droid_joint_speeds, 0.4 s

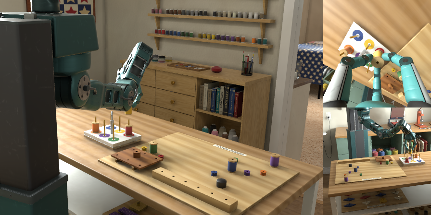R joints -8 66 58 41 -101 125, 666 155 991, 6 5 -100, -20 -98 -6, 25, tips 0 -20 151, 19 11 152, -18 10 152. Torso joints 566. Base. Camera -633 -582 1404, 88 39 -27, 42 -91 2

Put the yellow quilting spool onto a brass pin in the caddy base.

[-0.14, 0.12, -0.35, 0.03, 0.09, -0.24, 0.93, 0.000, 0.000, 0.000, 0.000, 0.000, 0.000, 0.000, 0.000, 0.000, 0.000, 0.000, 0.000, 0.000]
